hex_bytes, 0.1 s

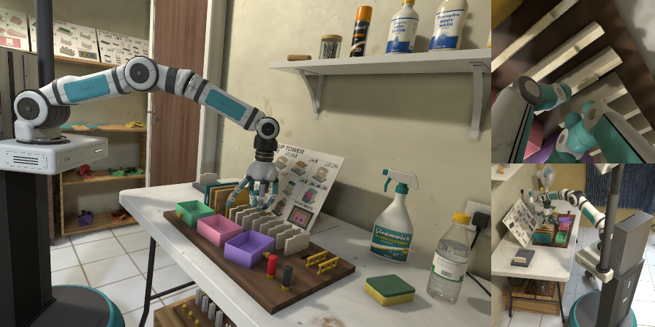R 74 315 890, 0 100 0, 61 1 -79, 19, tips 0 -16 146, -20 7 93, 10 15 147, -11 15 147, -97 -32 140. Base. Camera 1153, 2 20 98, 100 -10 0

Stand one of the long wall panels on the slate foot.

7FF7FD84E7F3800803E17800800800800800800800800800800800800800800800800800800
